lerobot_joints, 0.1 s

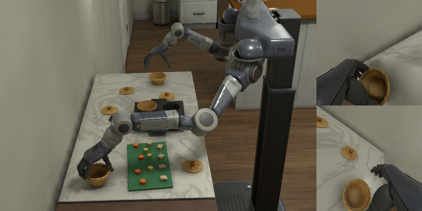R joints 85 51 -68 110 46 -83 13, 452 -390 103, 0 0 -100, 99 -13 0, 96, tips 15 -19 119, 21 113 120, 4 114 122, -13 114 118, -28 111 97. L joints 43 68 -50 40 47 -58 -2, 682 469 59, 0 0 -100, -98 -20 0, 91, tips 15 10 124, 21 -96 126, 4 -96 126, -13 -92 122, -28 -90 109. Torso joints 591. Base. Camera 408 1669 1021, 2 -87 -49, -100 -1 -3
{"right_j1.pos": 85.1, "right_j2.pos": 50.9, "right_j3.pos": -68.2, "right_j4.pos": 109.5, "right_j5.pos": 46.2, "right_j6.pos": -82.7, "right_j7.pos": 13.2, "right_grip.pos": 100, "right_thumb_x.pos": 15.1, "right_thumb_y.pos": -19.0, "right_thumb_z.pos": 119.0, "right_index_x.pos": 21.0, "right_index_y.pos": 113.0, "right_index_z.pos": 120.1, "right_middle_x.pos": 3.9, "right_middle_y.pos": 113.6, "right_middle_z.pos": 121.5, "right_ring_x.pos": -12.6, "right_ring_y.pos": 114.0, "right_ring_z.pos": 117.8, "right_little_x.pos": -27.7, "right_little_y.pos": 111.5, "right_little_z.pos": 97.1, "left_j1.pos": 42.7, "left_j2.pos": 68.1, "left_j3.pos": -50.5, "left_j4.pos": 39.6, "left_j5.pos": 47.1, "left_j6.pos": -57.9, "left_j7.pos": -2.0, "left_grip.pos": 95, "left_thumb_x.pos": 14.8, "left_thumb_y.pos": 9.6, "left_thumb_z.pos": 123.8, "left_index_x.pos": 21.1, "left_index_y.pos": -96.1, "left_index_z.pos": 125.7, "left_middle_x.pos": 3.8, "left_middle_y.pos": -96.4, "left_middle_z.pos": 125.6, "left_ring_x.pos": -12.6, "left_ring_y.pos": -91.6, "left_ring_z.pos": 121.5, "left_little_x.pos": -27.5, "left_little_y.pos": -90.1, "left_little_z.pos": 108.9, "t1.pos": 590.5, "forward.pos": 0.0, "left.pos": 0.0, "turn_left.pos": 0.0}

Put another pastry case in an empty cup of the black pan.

{"right_j1.pos": 85.1, "right_j2.pos": 51.0, "right_j3.pos": -68.0, "right_j4.pos": 109.6, "right_j5.pos": 46.3, "right_j6.pos": -82.8, "right_j7.pos": 13.3, "right_grip.pos": 100, "right_thumb_x.pos": 15.1, "right_thumb_y.pos": -19.3, "right_thumb_z.pos": 118.9, "right_index_x.pos": 20.9, "right_index_y.pos": 112.9, "right_index_z.pos": 119.6, "right_middle_x.pos": 3.9, "right_middle_y.pos": 113.6, "right_middle_z.pos": 120.9, "right_ring_x.pos": -12.6, "right_ring_y.pos": 113.9, "right_ring_z.pos": 117.8, "right_little_x.pos": -27.7, "right_little_y.pos": 111.7, "right_little_z.pos": 97.6, "left_j1.pos": 47.1, "left_j2.pos": 66.0, "left_j3.pos": -52.3, "left_j4.pos": 51.9, "left_j5.pos": 48.2, "left_j6.pos": -63.8, "left_j7.pos": -1.5, "left_grip.pos": 77, "left_thumb_x.pos": 14.9, "left_thumb_y.pos": 1.8, "left_thumb_z.pos": 126.0, "left_index_x.pos": 20.9, "left_index_y.pos": -89.6, "left_index_z.pos": 126.4, "left_middle_x.pos": 3.8, "left_middle_y.pos": -94.0, "left_middle_z.pos": 125.6, "left_ring_x.pos": -12.6, "left_ring_y.pos": -90.0, "left_ring_z.pos": 121.5, "left_little_x.pos": -28.3, "left_little_y.pos": -92.1, "left_little_z.pos": 108.1, "t1.pos": 589.4, "forward.pos": 0.0, "left.pos": -0.1, "turn_left.pos": 0.0}
